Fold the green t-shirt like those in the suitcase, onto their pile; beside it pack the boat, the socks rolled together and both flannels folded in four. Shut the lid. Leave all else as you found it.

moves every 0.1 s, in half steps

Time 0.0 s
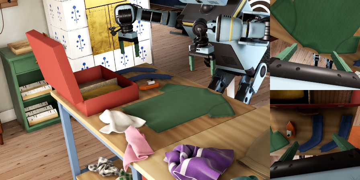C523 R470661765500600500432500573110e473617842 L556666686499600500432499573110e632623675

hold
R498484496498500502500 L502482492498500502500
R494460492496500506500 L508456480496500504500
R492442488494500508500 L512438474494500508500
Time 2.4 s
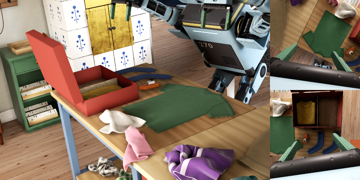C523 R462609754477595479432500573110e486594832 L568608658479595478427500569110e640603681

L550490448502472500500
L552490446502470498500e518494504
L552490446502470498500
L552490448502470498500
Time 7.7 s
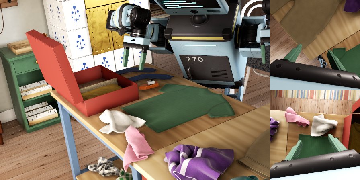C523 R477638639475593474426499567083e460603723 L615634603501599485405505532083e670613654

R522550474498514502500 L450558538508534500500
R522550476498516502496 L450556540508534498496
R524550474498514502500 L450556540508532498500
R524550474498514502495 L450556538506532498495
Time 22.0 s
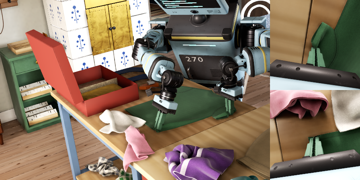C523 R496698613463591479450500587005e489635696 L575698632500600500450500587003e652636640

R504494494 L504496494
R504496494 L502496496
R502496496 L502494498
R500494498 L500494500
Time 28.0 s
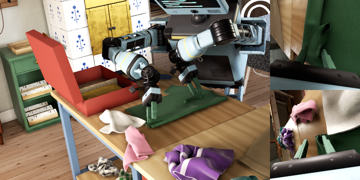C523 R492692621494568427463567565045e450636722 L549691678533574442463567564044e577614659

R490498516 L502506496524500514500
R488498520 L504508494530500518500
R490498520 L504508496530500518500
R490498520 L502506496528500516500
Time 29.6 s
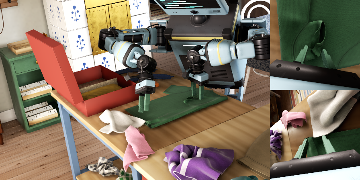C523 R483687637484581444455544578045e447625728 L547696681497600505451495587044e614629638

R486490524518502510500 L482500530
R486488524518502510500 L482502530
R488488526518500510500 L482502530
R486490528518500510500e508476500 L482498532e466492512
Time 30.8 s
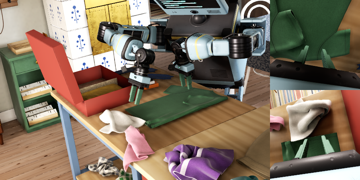C523 R473685655467590473450507586042e447617731 L537690700508599506450498587041e591630645

Le498556496
R500502502500500500497 L498502502e496556498
R492504514504500502500 L492494514500500496500e480534508
R484506530512500506500 L486486528500500492500
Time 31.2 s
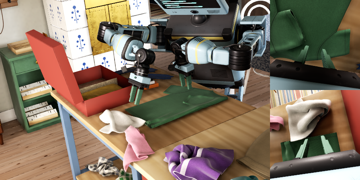C523 R472685656466591475450505586039e447617731 L537689701509599507450498587041e590640645

R482510534510500506500 L480490540502500490500
R484514528e492498514 L476498544
R488516522 L474506546502500496500
R490516518 L474510546502500496500
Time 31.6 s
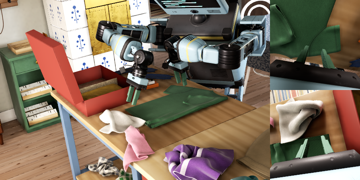C523 R469688662463591479450500587039e445617734 L533688709513599508450500587041e580640651

R490518518 L474514548502500496500
R490518518 L474514548502500496500
R492516518 L474514548504500496500e460522534
R492516516 L476512546e464534534
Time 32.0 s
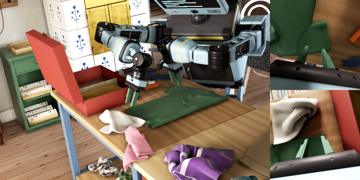C523 R467692667464591479450500587039e442619738 L527691721518598510450500587041e570642659

R494512510 L484508530e476532526
L494504510500500500500e490516512
Le498502502
L500500500
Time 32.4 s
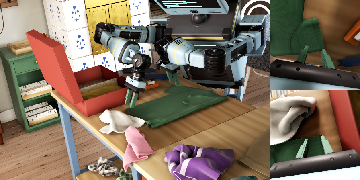C523 R466693668464591478450500586039e442620738 L525692725518598510450500587041e567647662

hold
R500504500 L500504500
R500510498 L500510498
R500514498 L500514498
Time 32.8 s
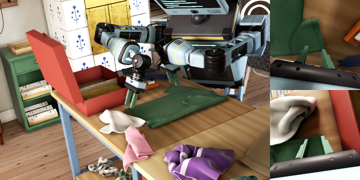C523 R466694668464591479450500587039e442620738 L525693725518598510450500587041e567647662

R500514498 L500514500
R502514498 L500514500
R502514498 L500514500
R502512498 L500512500
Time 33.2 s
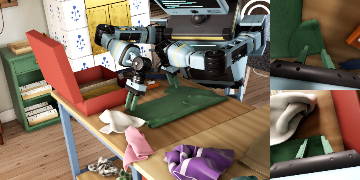C523 R466697667464591479450500587039e442622737 L525696724518598510450500587041e568649662

R500508500 L500508500
R500506500 L500506500
R500506500 L500508500500500500497
R500506500 L500506500500500500508
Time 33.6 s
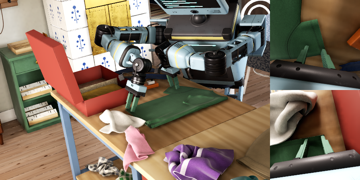C523 R467698667463591478450500587039e442623737 L524698725518598510450500587039e568649662

hold
hold
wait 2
R500506498502500500496 L500504498500500498496
R502506498502500500491 L502504498500500498491
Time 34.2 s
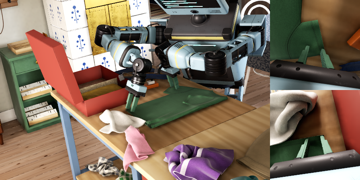C523 R467698667463591479450500587031e442623737 L524698724518598511450500587031e568650662

R502506498 L502504496
R502506498500500500497 L502504496498500500497
L502504496
R502506498502500500497 L502504496500500500496
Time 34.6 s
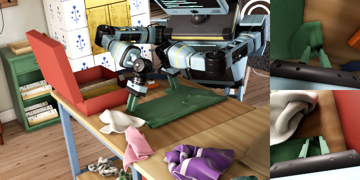C523 R467698667463590478450500587025e442623736 L525698724518598510450500587024e568650662

L502504496
R500506498500500498495 L504504496500500498496
R500506496 L504504496
R500506498500500500497 L502504496498500500496
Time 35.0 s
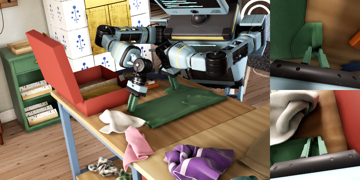C523 R467698666463591478450501587017e442623736 L525698723518598511450500587017e569650661

R502506496 L502504494
R502506498502500500495 L502504494500500500496
R500506498
R500504498502502500494 L504504496500500498493
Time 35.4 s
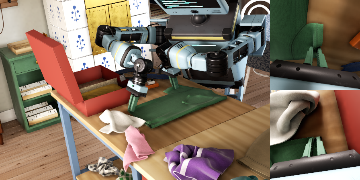C523 R468698665463590479450500587006e443623735 L525698723517598511450499587007e569650661

R502504496500502500494e504496494 L504504496500500498494
R502504496e504498494 L504504494500500500495
R502504496e502496498
hold
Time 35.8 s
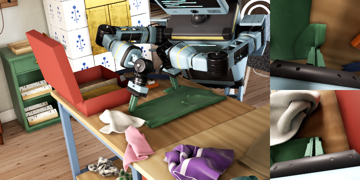C523 R468698665463590479451500587005e444622734 L526698722517598511450499586003e570650660

hold
hold
hold
R500500498 L500496498
R500494498 L500488496
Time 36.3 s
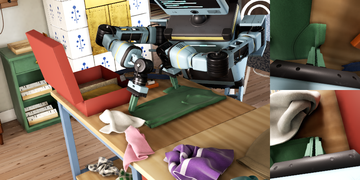C523 R468698665463590479451500587005e444622734 L526697722518598511450499586003e570650660

R500490498 L502484496
R502488498502500500500 L504482496
R502490496 L504480494502500500500
R502490496502500502500 L504478492504500502500
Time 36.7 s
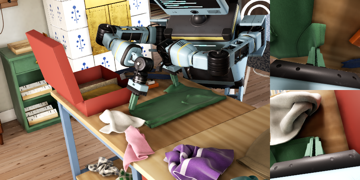C523 R468696664463591480451499587005e444621733 L527693720517598512450499586003e571648659

R502490496504500502500 L506478490
R502488496504500502500 L508476486504500502500
R504488494504500502500 L510474484504502502500
R504488494506500504500 L510474482506500502500
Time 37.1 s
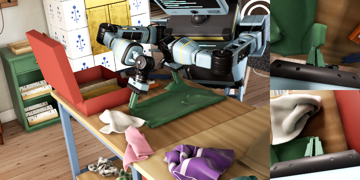C523 R469693663461591483450495587005e446619732 L528688717516598514450495587003e574646656

R504488494508500504500 L512472480506500504500
R504486492508500504500 L514470476508500504500
R504486490510500506500 L518466470510500506500
R506486490512500508500 L522462462512500506500
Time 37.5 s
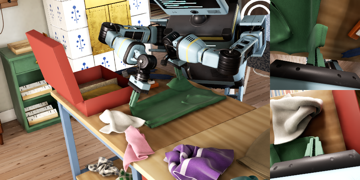C523 R470691661458590489451487586005e449618728 L532681712512597521451487586003e580646651

R508486488514500508500 L526462456514500508500e558496466
R508486486516500508500 L528464454516500508500
R508490486516500510500 L530472454518500510500
R508494488516500510500 L528484454518500510500
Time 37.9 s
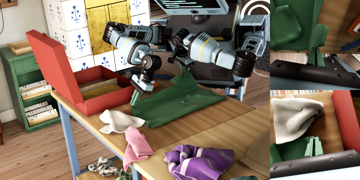C523 R471688659453588498452476584005e455616721 L537674703506595531452475584003e594647644

R508498488518500510500 L526496454516500508500
R506500488518500510500 L526506456516500508500
R506504488518500512500 L526514458518500510500
R508504488516500512500e540502468 L526520460518500510500
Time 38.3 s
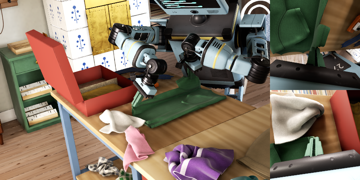C523 R473689656445583511455459579005e463618713 L543675692498589545454460579003e609654640

R508504488516500510500 L524522462516500510500
R506504490516500510500 L522524464516500510500
R504506494516500508500 L518524468516500508500
R502506494514500508500 L516524472514500508500
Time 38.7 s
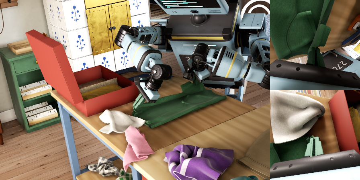C523 R474689654440577521458447574004e471620707 L547680684493583555457447574003e621662640

R502506496512500508500 L514524476510500508500
R504508496510500506500 L514524476510500506500
R502510496510500506500 L514524478510500504500
R500512496508500506500 L512524482510500504500
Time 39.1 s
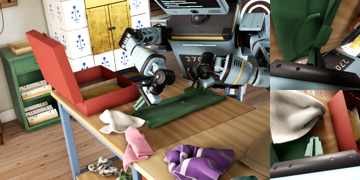C523 R475691653436572527461440569004e476623703 L550685679489578561460440569003e629667641

R502512498508500504500 L510524484508500504500
R502512498508500504500 L508522486506500504500
R500512498506500504500 L508522488506500504500
R500510500504500504500 L508520488506500504500
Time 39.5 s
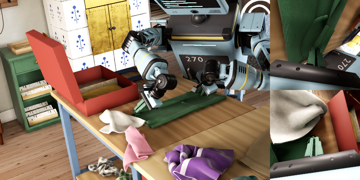C523 R475694653434569530462435566004e479626701 L552690676487575565462435566003e634671643

R500510500504500502500 L506518490506500504500
R500508500504500502500 L504516492
R500506500 L502510496
hold
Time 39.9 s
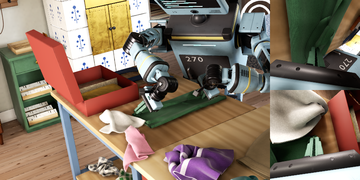C523 R475696653433567532463433565004e480628700 L553693675486573567463433565003e636673644

hold
hold
hold
R498496502500500500507 L498498502502500500510
R496492504500500500518 L498494504502500500519
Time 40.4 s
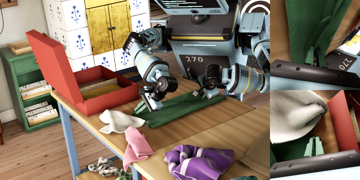C523 R475695653433567532463433565014e480628700 L553693675486573567463433564017e636673644

R496492506 L498492506
R498492506500500500513 L498490506500500500511
R498492506 L496492504
R496492504500500500511 L496492504500500500511
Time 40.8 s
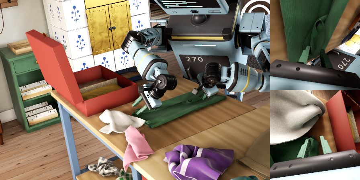C523 R474693654433568531463433565041e479626701 L552691676486573567463433564040e635672643

R496494506 L498492504
R498494506 L498492504
hold
hold
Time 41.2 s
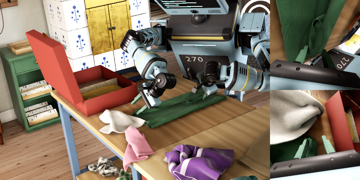C523 R474692655433568531463433565045e477625701 L552690677486573567463433564044e634672643

R500498500 L500500500
hold
hold
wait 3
L500500500498500500500
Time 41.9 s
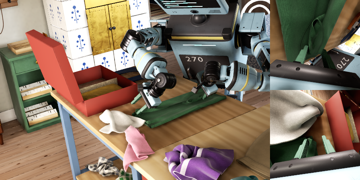C523 R474692655433567531463433565045e477625701 L552690677486573567463433564044e634672643

R502502498490500494500 L498502500488500496500
R502502494478500486500e472480518 L498504500476498490500
R502498494472500484500 L498504502470498488500
R504498494472500484500 L500504500470498488500
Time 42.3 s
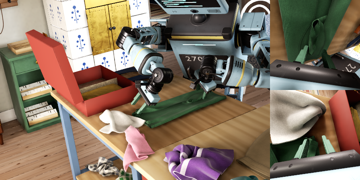C523 R474692654440577520458448574045e472622705 L551690677490584553458448574044e631668642

R504500494474500484500 L500504500472498488500
R504500492474500484500 L498504500472498488500
R504500492472500484500 L498502500470498488500
R504500492472498484500 L500502498470498488500
